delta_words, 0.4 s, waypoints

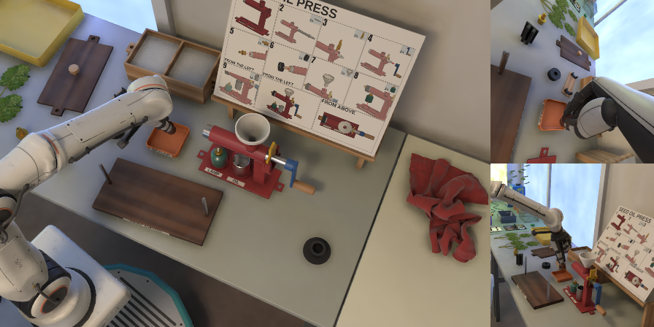R -226 1185 731, 32 94 8, -64 16 75, 5, tips 21 53 177, 34 78 178, 9 81 178, -15 61 80, -32 59 72. Base. Camera 1307, 0 89 46, 100 0 0

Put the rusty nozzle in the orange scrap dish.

R left 7 down 23 tipaway 11 cw 2 tipleft 9 close 5t502512496i498493498m500495498r500500500l501500500 B501500500
